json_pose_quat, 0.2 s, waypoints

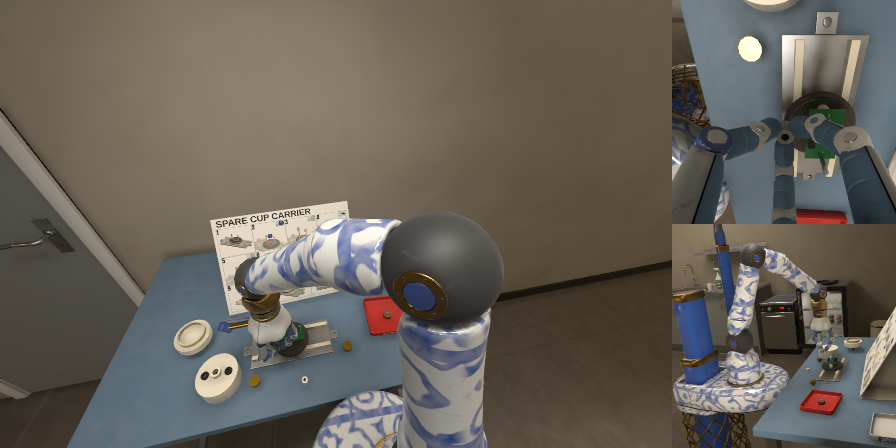R 328 242 91, 0 1 -100, 90 -44 0, 9, tips 0 -12 146, 12 6 146, -11 7 146. Base. Camera 26 139 679, 79 -11 -60, -14 -99 0
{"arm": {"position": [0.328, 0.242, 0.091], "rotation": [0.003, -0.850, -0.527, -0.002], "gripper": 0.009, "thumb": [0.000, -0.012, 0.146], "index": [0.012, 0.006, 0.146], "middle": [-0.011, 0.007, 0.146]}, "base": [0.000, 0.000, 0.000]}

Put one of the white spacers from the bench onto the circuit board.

{"arm": {"position": [0.359, 0.241, 0.109], "rotation": [0.001, -0.850, -0.526, -0.002], "gripper": 0.000, "thumb": [0.000, -0.004, 0.142], "index": [0.001, 0.000, 0.140], "middle": [-0.002, 0.002, 0.140]}}
